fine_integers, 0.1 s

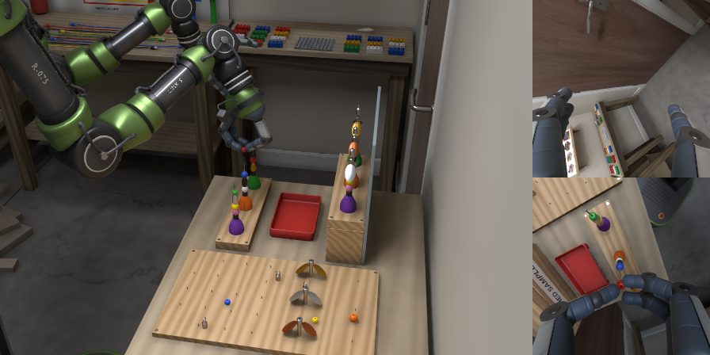R 540 -84 161, -2 3 -100, -58 81 4, 2, tips 0 -10 129, 12 10 131, -12 7 130. L 642 221 226, 83 0 -56, -56 0 -83, 126, tips 0 75 145, 12 -74 147, -12 -74 147. Base. Camera 126 -1176 826, 33 78 -53, 92 -40 -1
54043,-8407,16058,9567,-29768,-532,198,0,-1040,12936,1152,1008,13095,-1151,729,12962,64169,22145,22616,-16339,16361,-8660,12610,0,7519,14543,1152,-7409,14653,-1152,-7409,14653,0,0,0

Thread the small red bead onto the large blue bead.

53932,-8375,15591,9566,-29767,-530,0,0,-961,12844,1152,723,12919,-1152,757,12949,64176,22168,22606,-16340,16366,-8651,12610,0,7519,14543,1151,-7410,14652,-1151,-7410,14652,-2,13,3
